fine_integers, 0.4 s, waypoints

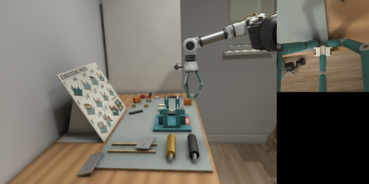R 243 -614 25, 0 0 -100, -73 -68 0, 26, tips 0 -18 199, 16 8 199, -18 11 199. Base. Camera 556 721 379, -1 -97 -23, -100 2 -6
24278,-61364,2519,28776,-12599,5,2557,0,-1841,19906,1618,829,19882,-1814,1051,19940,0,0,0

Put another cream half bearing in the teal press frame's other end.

26093,-56815,6213,29795,-10224,-211,1088,0,-1702,19848,1218,1030,19782,-1248,680,19781,-2,-1,-1
